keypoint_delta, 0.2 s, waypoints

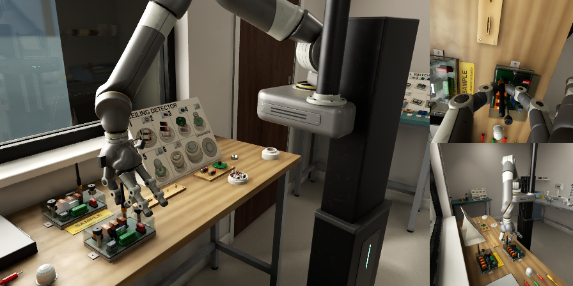R -258 453 823, 0 100 0, 85 0 -53, 11, tips 0 -17 177, 30 125 156, 0 17 179, -30 124 157. Base. Camera 550, 0 32 95, 100 -1 0

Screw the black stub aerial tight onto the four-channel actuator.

R500500500509501495491501505t500507497i500497503m500489495r500498502 B500500500
